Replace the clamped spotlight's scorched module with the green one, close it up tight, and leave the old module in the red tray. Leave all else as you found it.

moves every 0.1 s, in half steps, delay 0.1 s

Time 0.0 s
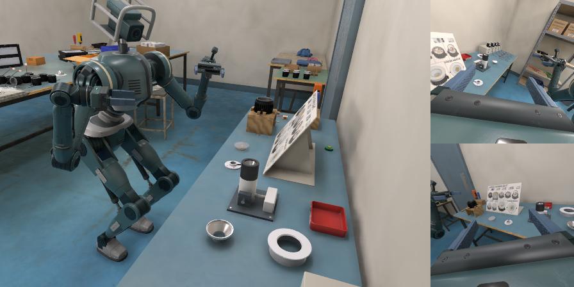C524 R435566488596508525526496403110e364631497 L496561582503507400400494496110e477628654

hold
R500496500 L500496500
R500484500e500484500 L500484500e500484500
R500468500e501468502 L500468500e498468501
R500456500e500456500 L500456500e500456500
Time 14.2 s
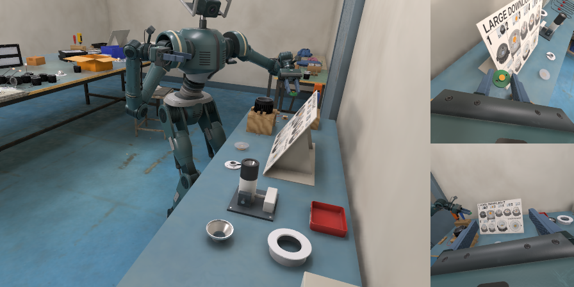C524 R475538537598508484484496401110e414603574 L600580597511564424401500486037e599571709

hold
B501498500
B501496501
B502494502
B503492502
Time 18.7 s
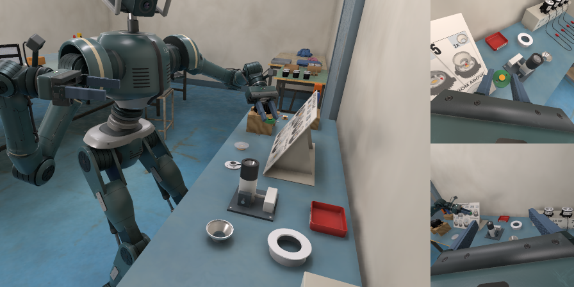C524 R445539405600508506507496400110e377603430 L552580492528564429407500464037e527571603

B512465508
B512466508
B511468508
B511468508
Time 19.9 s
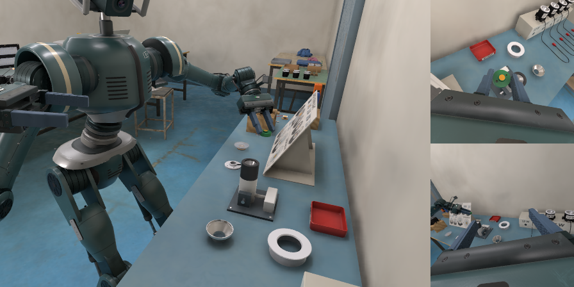C524 R442538369599508512513496401110e372603388 L544580462532564430409500458037e511571571

B506483504
B505485503
B505487503
B504489503
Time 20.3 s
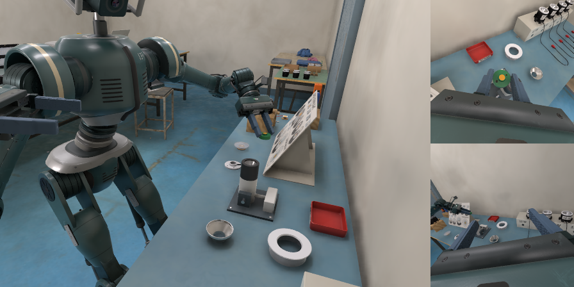C524 R441538362599508514514496401110e371603380 L542580456533564431410500457037e508571564

B503491502
B502493502
B502495501
B501496501
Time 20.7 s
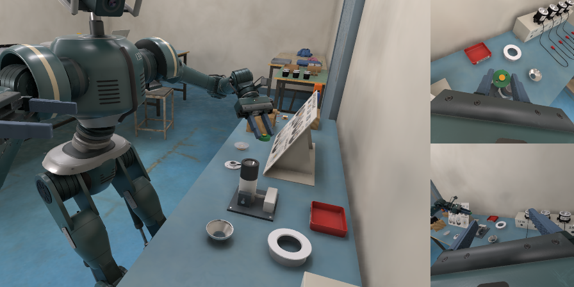C524 R441538359599508514515496401110e371603376 L541580454534564431410500457037e507571561

hold
hold
hold
hold
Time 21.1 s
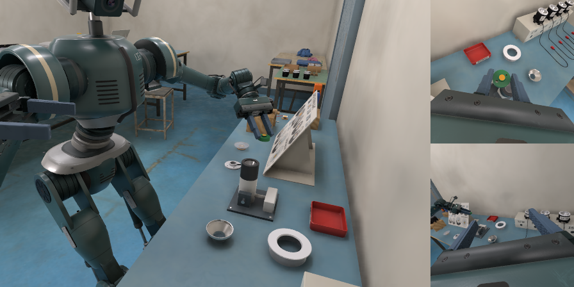C524 R441538358599508514515496401110e371603375 L541580453534564431410500456037e506571560

hold
hold
L480508489500508500500
L456518476500518500500
L432532461500528500500
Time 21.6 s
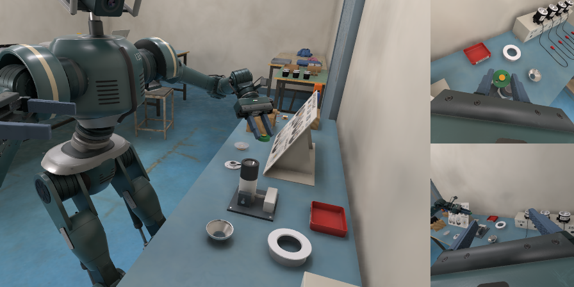C524 R441538358599508514515496401110e371603375 L538582452531564430408501460037e506572559

L416540450500534500500
L402550444500538500500
L395554442498542501500
L389562440499544503500
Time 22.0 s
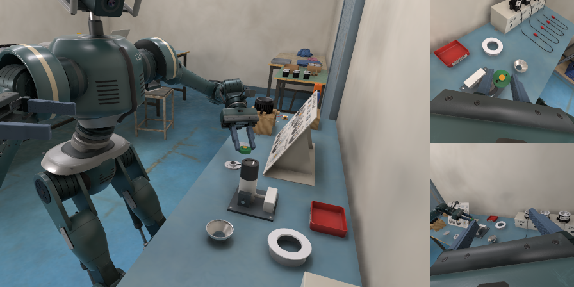C524 R441538358599508514515496401110e371603375 L523589443516564425402501480037e506577555

L396566444501542502500
L404576449500540500500
L414588456500534500500
L438604471500524500500
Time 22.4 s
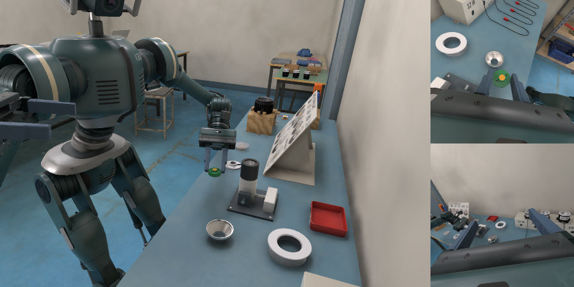C524 R441538358599508514515496401110e371603375 L501603431492564424401500511037e504588546

L465614485500514500500
L488608497
L496590502
L501564502
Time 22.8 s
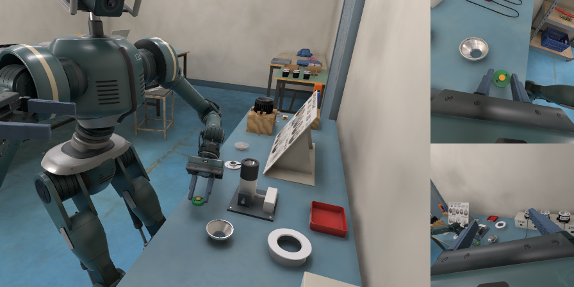C524 R441538358599508514515496401110e371603375 L492625427482564425403500523037e498596543

L500536500
L500516500
L501506502502500499500
hold
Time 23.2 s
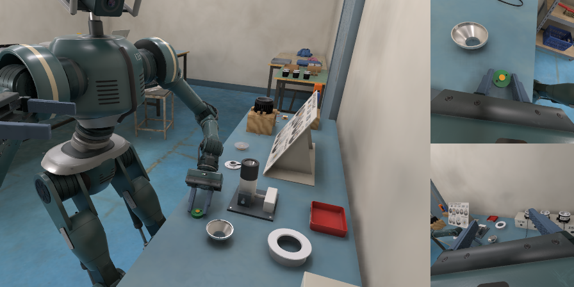C524 R441538358599508514515496401110e371603375 L492634427483563425403501523037e495598543

hold
L500500500500500500500
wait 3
L500500500500500500515
hold
hold
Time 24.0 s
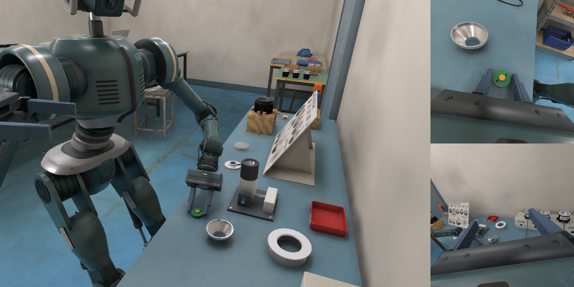C524 R441538358599508514515496401110e371603375 L492634427483563425403501523045e495598543

hold
L502494499
L503482501503500501500
L503460503504500498500
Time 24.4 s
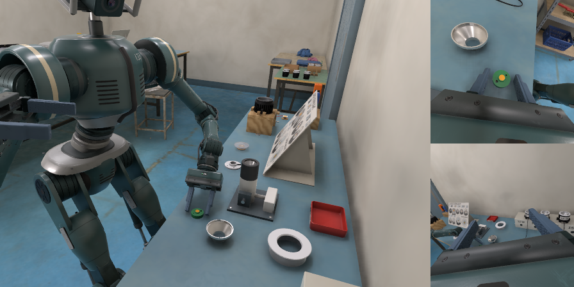C524 R441538358599508514515496401110e371603375 L492633427483563425403501523052e495598543

L506428504504504494500
L511404506504510485500
L522394510507520473500
L534394517512534459528
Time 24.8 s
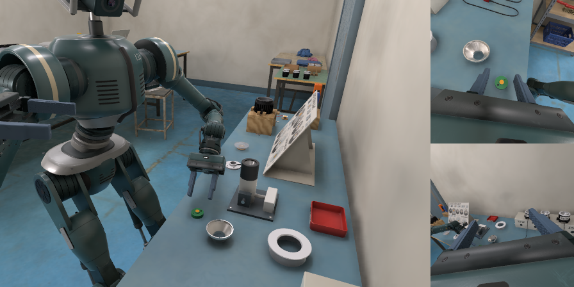C524 R441538358599508514515496401110e371603375 L494617428484567428404508528052e500594543

L548406524521550444500
L558422531526562436500
L564440535529572434500
L566456538532580439500
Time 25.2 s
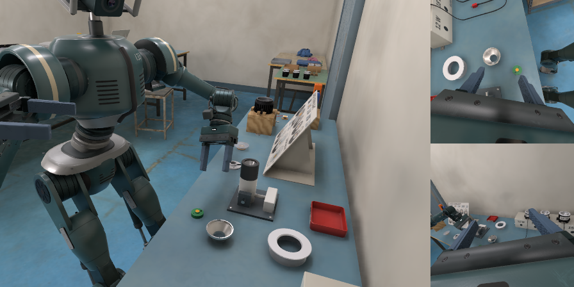C524 R441538358599508514515496401110e371603375 L506598435493584447438538569080e517575535

L564470539533584448500
L566476538537588455500
L566480538538592463500
L564484539540594471500
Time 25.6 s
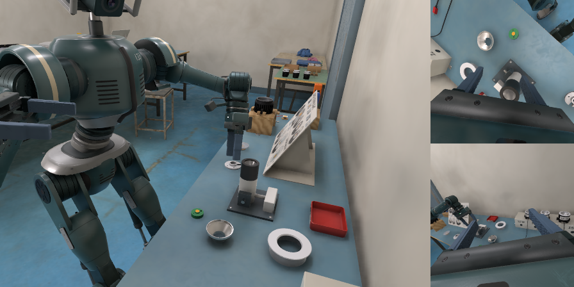C524 R441538358599508514515496401110e371603375 L520592443498596473505527596080e523563529

L559492539537592481500
L550500532533578490500e513460475
L535512524524556496500e509466485
L521516512514530498500
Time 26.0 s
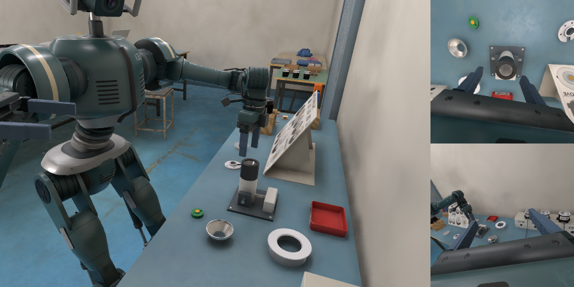C524 R441538358599508514515496401110e371603375 L530591449499600496554504584080e526556524

L509512505506514499500
hold
hold
L499518498
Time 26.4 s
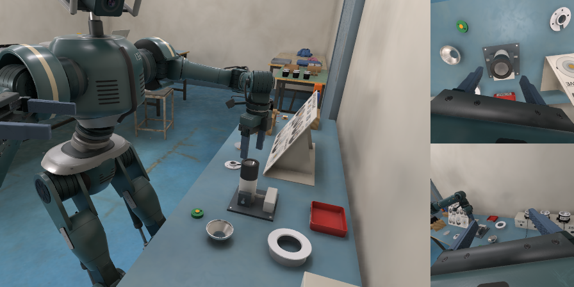C524 R441538358599508514515496401110e371603375 L532593450500600500562500578080e526554523

L499540498499498498489
L499558498
L500564500
L500560500
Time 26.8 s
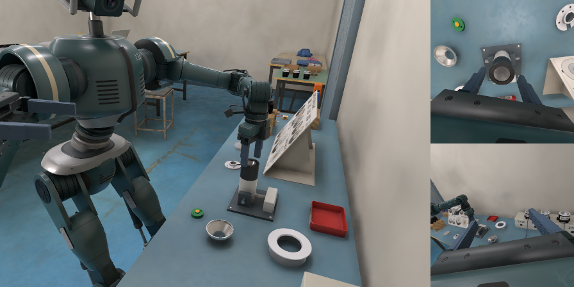C524 R441538358599508514515496401110e371603375 L531602449500600500562500579069e525557524

L502548499
L500526500
hold
hold
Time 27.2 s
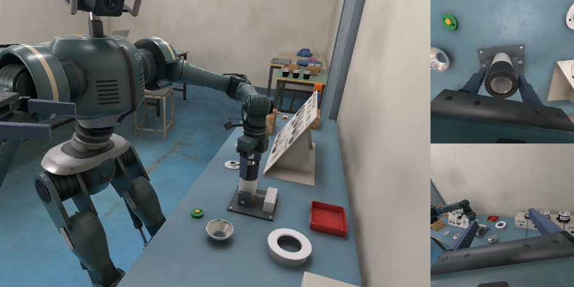C524 R441538358599508514515496401110e371603375 L532610449500600500562500579069e524561524

L500498500500500500460
L500498500500500500460
L499500498500500500460
L501500502500500500460
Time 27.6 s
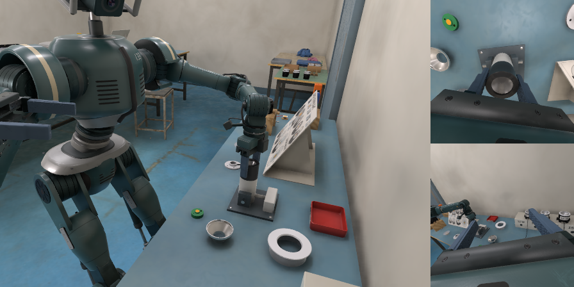C524 R441538358599508514515496401110e371603375 L531610449500600500562500579056e524561524

L501500502500500500490
L501500502500500500490
L501500502500500500490
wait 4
L503498501500450500500
L503498501500402500500
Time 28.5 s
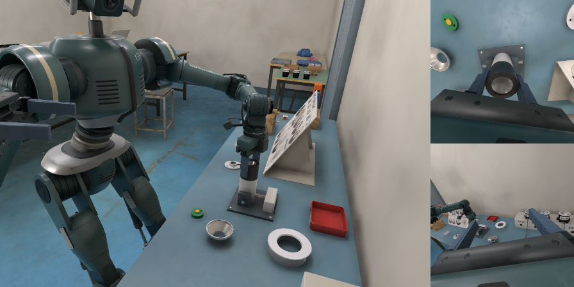C524 R441538358599508514515496401110e371603375 L531610449500600500552500585055e524562524

L503498501500376500500
L501498502501374502500
L501498502501372502500
L501498502501376502500
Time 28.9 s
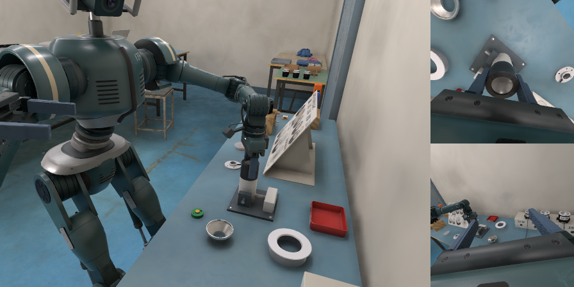C524 R441538358599508514515496401110e371603375 L531610449500600500477501597055e524563524

L501498502501376502500
L501498502501374502500
L501498502501374502500
L501498502501374502500
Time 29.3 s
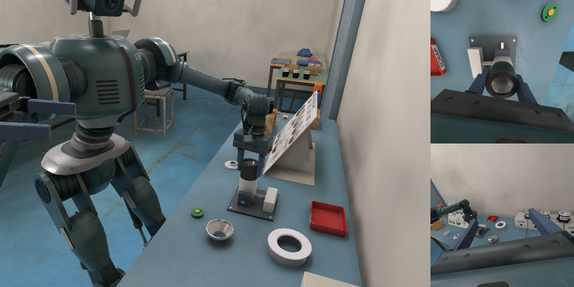C524 R441538358599508514515496401110e371603375 L532610449501600499406501533055e523567523

L499498503501374502500
L499498503501376502500
L499498503501374502500e500500500
L499498503501374502500
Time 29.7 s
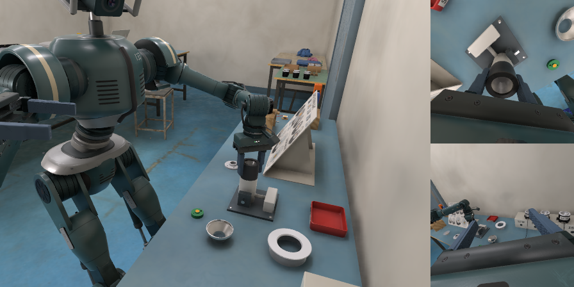C524 R441538358599508514515496401110e371603375 L532610449501600500416501446055e522569523

L499498503501376502500e500500500
L499498503501376502500e501496502
L499498503501376502500
L498498501501372502500e501498502
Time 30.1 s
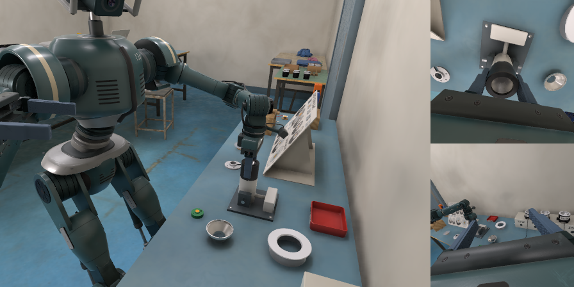C524 R441538358599508514515496401110e371603375 L532610449501600500488500401055e522569523

L498496501501372502500e503496501
L498496501501374502500
L498496501501376502500
L498496501500384500500
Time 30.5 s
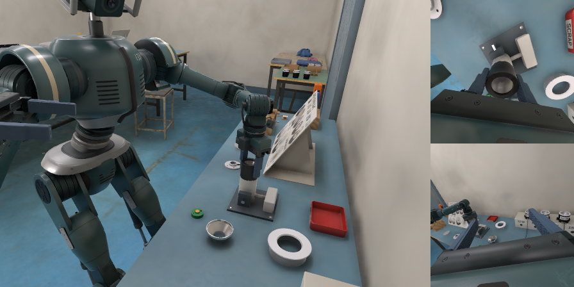C524 R441539358599508514515496401110e371603375 L532610449501600500563500422055e522569523

L498496501498426501500
hold
hold
hold
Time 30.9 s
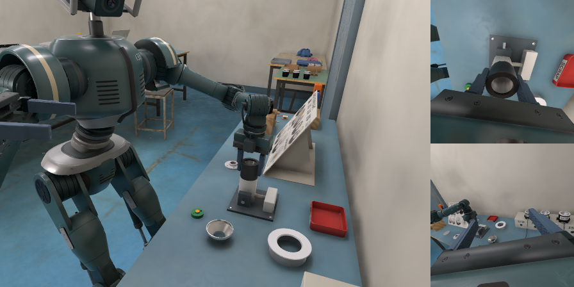C524 R441538358599508514515496401110e371603375 L532609449500600500590500457055e521571522

L500500500500500500500
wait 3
L500500500500500500510
L500500500500500500508
hold
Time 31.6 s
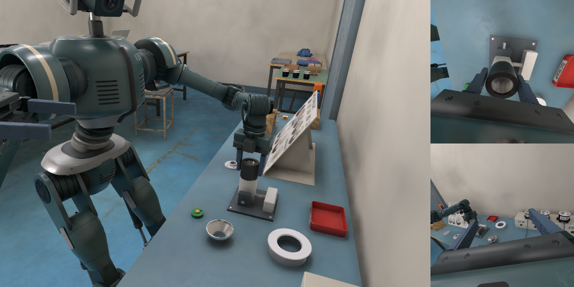C524 R441538358599508514515496401110e371603375 L532609449500600500590500457065e521571522

hold
L500498500500520500500
L500498500498566501500
L499498498498604501500
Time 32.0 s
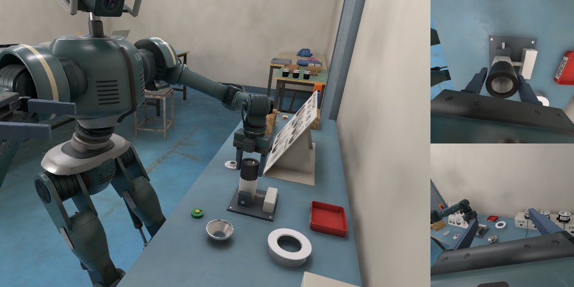C524 R441538358599508514515496401110e371603375 L532609449500600500580500440063e522571522

L499500498500620500500
L500500500500624500500
L500500500500624500500
L501500502500624500500
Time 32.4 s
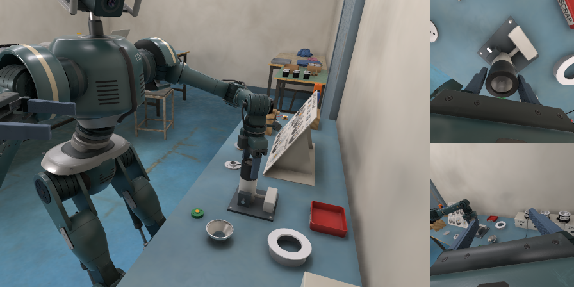C524 R441538358599508514515496401110e371603375 L532609449500600500505500400063e523567523

L500500500498626501500
L500500500498624501500
L500500500500624500500
L500500500500624500500
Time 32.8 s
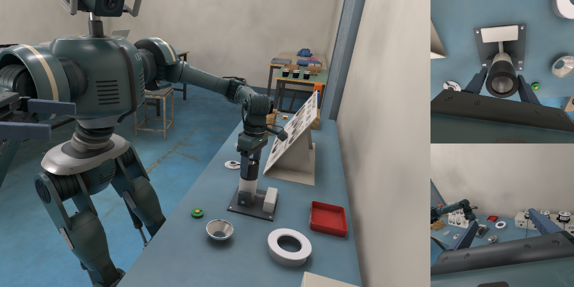C524 R441538358599508514515496401110e371603375 L532609449500600500425500434063e524564523

L500500500498624501500
L502500499498622501500
L500500500500624500500
L500500500500624500500
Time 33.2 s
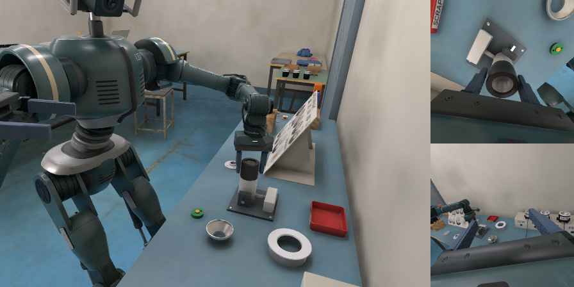C524 R441538358599508514515496401110e371603375 L532609449500600500402500518063e525561524

L500500500498624501500
L500500500498624501500
L500500500497624499500
L500500500500626500500
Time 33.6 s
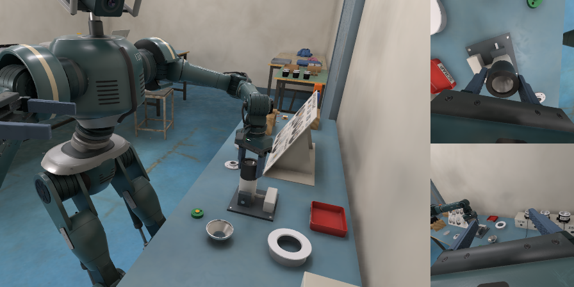C524 R441538358599508514515496401110e371603375 L532609449500600500443500582063e525559524

L500500500500624500500
L500500500500624500500
L500500500498624501500
L500500500500604500460
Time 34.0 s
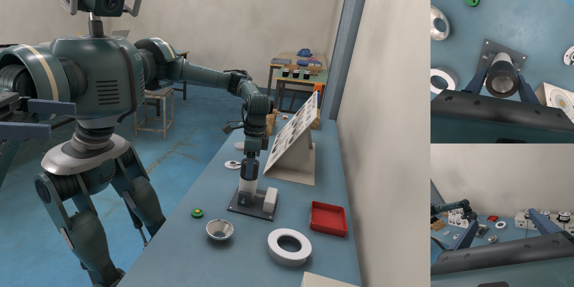C524 R441538358599508514515496401110e371603375 L532609449500600500529500596063e525557524

L500500500500560500460
L500500500500520500460
L500500500500502500490
L500500500500480500490
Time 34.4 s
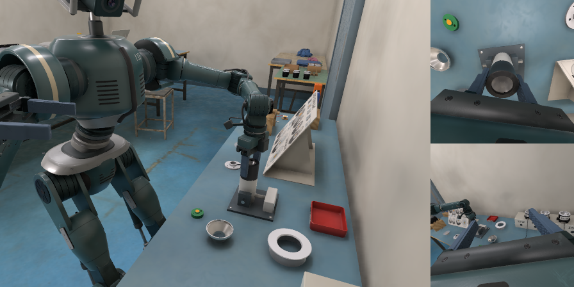C524 R441538358599508514515496401110e371603375 L532609449500600500562500578056e526556524

L500500500500434500490
L500498500500396500500
L500498500500378500500
L500498500500376500500
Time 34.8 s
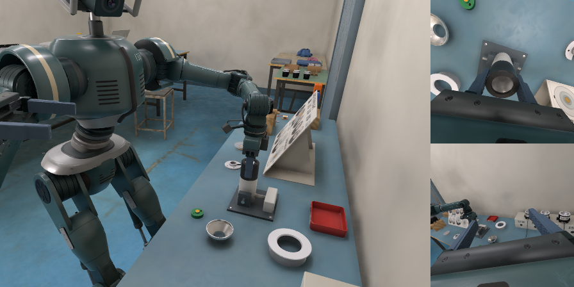C524 R441538358599508514515496401110e371603375 L532609449500600500503500600055e525558524

L500498500500376500500
L500498500501376502500
L500498500501376502500
L500498500503378501500
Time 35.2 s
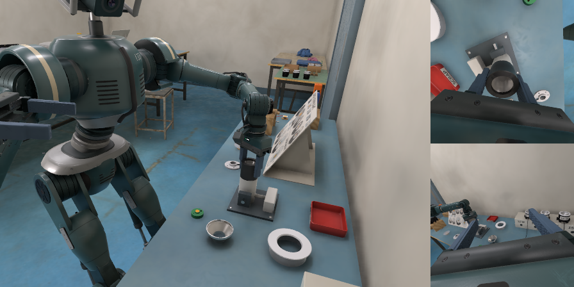C524 R441538358599508514515496401110e371603375 L532609449500600499424501565055e525560524

L500498500501376502500
L500498500501374502500
L500498500501376502500
L500498500501378502500
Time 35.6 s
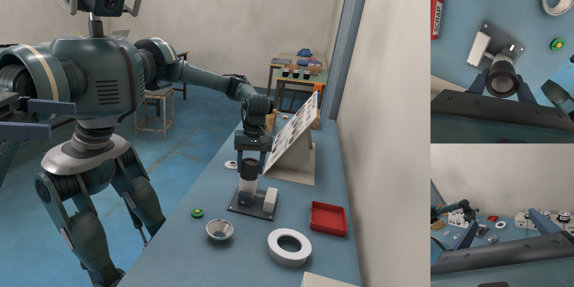C524 R441538358599508514515496401110e371603375 L532609449501600500402501482055e524563524

L500498500501376502500
L500498500501376502500
L500498500501376502500
L500498500501376502500
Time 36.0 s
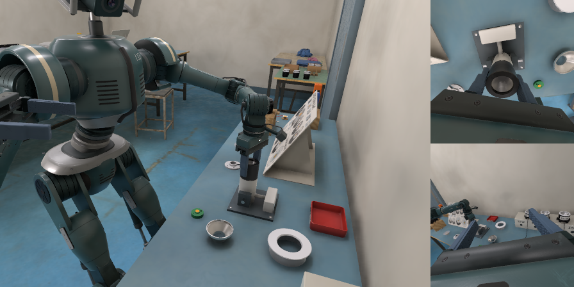C524 R441538358599508514515496401110e371603375 L532609449501600500453501412055e523566523

L500498500501376502500e498508496
L500498500499376503500
L500498500499376503500
L500498500501376502500
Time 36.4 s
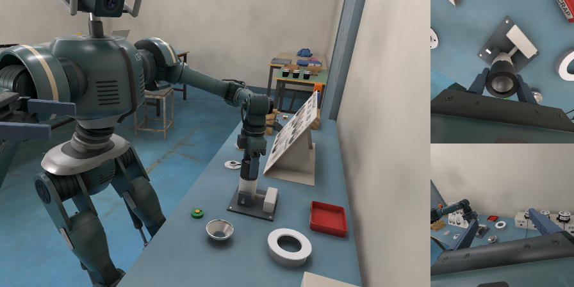C524 R441538358599508514515496401110e371604375 L531609449501600500530500405055e523567523

L500498500500378500500
L500498500500396500500
L500498500501440502500
hold
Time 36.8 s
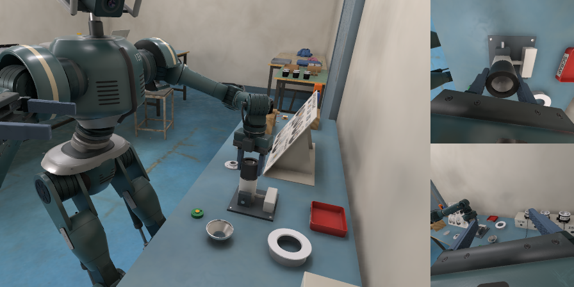C524 R441538358599508514515496401110e371603375 L532609449500600500589500454055e522571522

hold
L500498500500500500510
L500498500500500500508
hold
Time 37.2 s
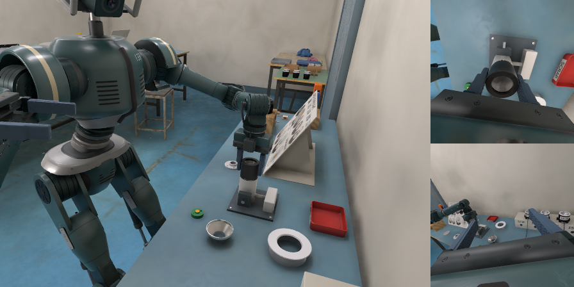C524 R441538358599508514515496401110e371603375 L532609449501600500590499457062e521571522

hold
L500500500501504502500
L500500500501542502500
L500500500500588500500
